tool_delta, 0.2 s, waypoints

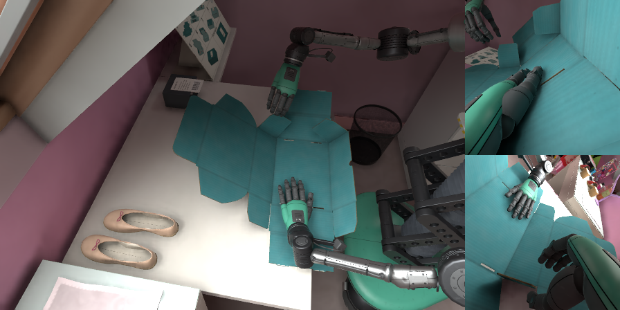R 149 693 749, -21 98 5, -23 0 -97, 47, tips 15 16 124, 21 78 125, 4 78 125, -12 79 122, -27 81 109. L 186 893 464, 1 90 43, -5 43 -90, 30, tips 55 -104 74, 27 -143 97, 4 -153 102, -18 -144 96, -40 -125 83. Base. Camera 1539, -1 78 62, 100 2 0

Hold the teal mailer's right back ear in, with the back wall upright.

R498500501500500500500t500499500i500500500m500499500r500499500l500499500 L503511512492501500485t501500501i500514513m501515514r501502503l500500500 B500500500
